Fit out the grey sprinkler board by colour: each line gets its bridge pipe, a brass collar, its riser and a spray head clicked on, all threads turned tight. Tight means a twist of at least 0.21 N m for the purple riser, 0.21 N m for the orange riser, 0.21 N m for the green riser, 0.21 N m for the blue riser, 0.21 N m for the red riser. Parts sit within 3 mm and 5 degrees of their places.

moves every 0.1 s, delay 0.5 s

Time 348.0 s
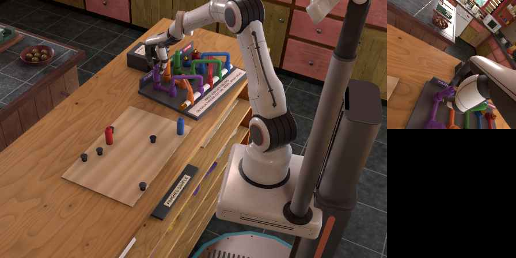C541 R476774668500600500426500568015t524541676i522591678m510563599r486559588l470557580e550658572

Rt504510499i497491498
Rt507509499i494491498
Rt508505500i496493498
Rt508504500i495494498
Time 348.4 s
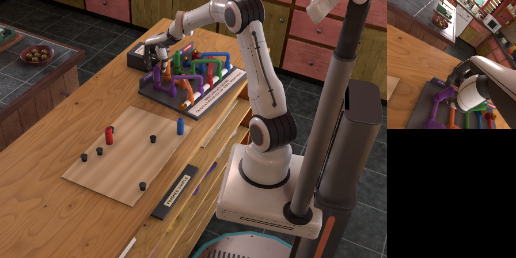C541 R476774668500600500426500568006t504547677i540585678m510563599r486559588l470557580e550658572

R501500499t510504499i495495497
Rt511504499i493496498
Rt512504498i492495497
Rt513505498i492494497
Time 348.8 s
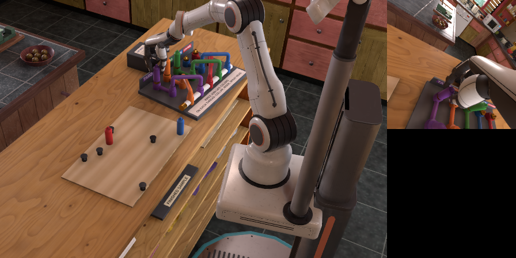C541 R476773668500600500426500568000t505552676i538581678m510563599r486559588l470557580e550658572

Rt513506498i493493497
Rt512508498i494492498
hold
Rt505500500i498500500
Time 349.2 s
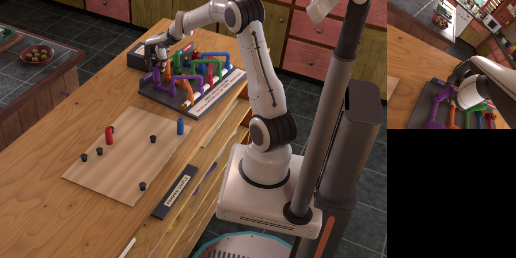C541 R476774668500600500426500567006t510547676i532585678m510563599r486559588l470557580e550658572

Rt503496499i499503499
Rt502496499i499504499
Rt495497499i504502499
Rt487501500i512499500
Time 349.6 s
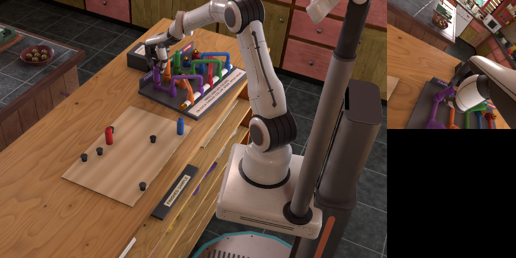C541 R476774668500600500426500568010t521544677i522588678m510563599r486559588l470557580e550658572

Rt482506500i517494500
Rt484509500i515492500
Rt493509500i507491500
Rt502510500i499491499
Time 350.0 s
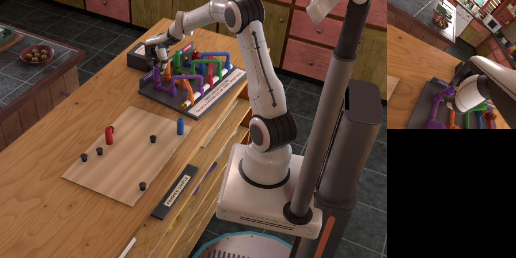C541 R476774668500600500426500568016t523540676i523591677m510563599r486559588l470557580e550658572

Rt507510499i495490498
Rt508506500i495493498
Ri495494498
Rt508504499i494495498
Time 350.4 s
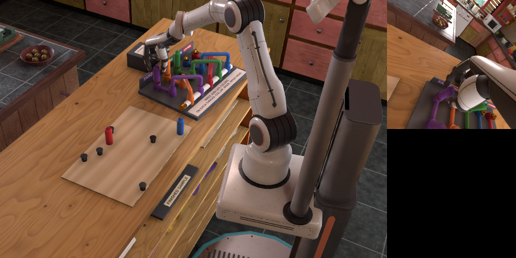C541 R476774668500600500426500568004t503548676i541584678m510563599r486559588l470557580e550658572

Rt510504499i494496498
Rt512504498i493496497
Rt513505498i492495497
Rt513506498i492494497
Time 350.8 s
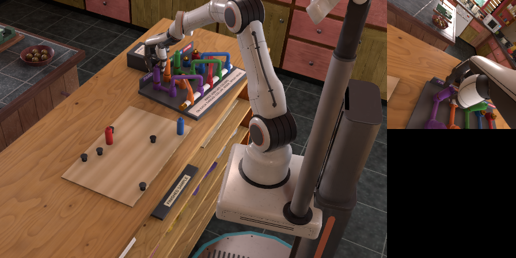C541 R476774668500600500426500568000t506551677i538581678m510563599r486559588l470557580e550658572

Rt512508497i493492497
Rt510509497
Rt505500500i497500500
Rt503498500i498502500
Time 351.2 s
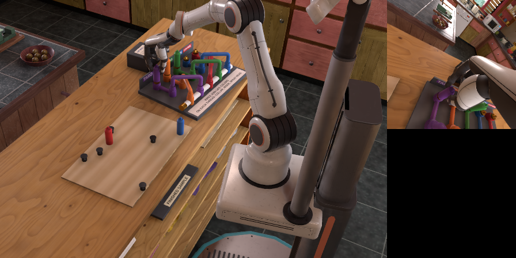C541 R476774668500600500426500567006t511547676i532585678m510563599r486559588l470557580e550658572

Rt502496500i498504500
Rt498497499i501503499
Rt490499500i509501500
Rt483504500i516496500
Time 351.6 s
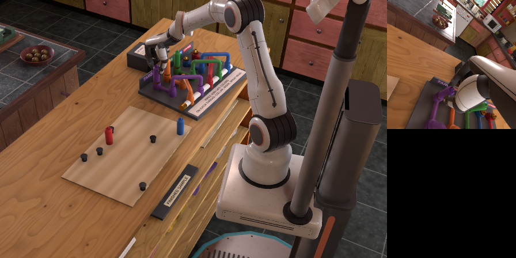C541 R476774668500600500426500568011t522544676i523588678m510563599r486559588l470557580e550658573

Rt482509500i517492500
Rt489510500i510491500
Rt498509499i501491499
Rt506509499i496491498
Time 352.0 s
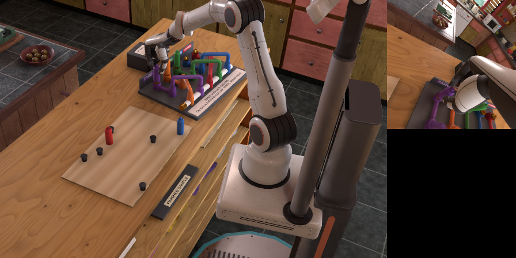C541 R476774668500600500426500568016t522540676i523591677m510564599r486559588l470557580e550658572

Rt508509499i495491498
Rt508505500i496494498
Rt508504500i495495498
Rt510503499i494495498
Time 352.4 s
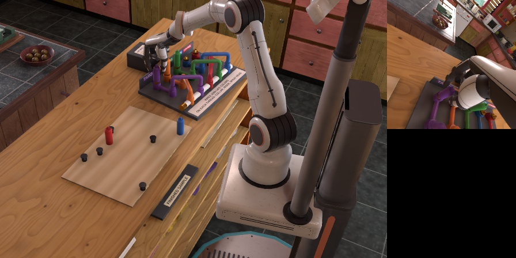C541 R476774668500600500426500568001t503550676i541582678m510563599r486559588l470557580e550658572

Rt511503498i493496497
Rt512504498i492495497
Rt513505498i492494497
Rt513507498i493493498
